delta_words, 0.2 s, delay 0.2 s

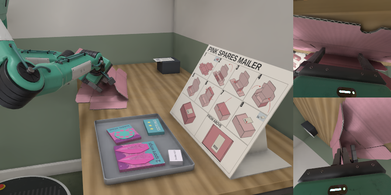R -182 344 1119, 12 60 79, -55 71 -44, 7. L -226 418 1244, 76 65 1, -1 0 100, 110. Base. Camera 436, 0 36 93, 100 0 0

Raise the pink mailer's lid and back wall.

R right 18 up 12 away 2 tipaway 1 cw 5 tipleft 8 open 6 L left 1 down 13 away 1 tipleft 2 B500500500
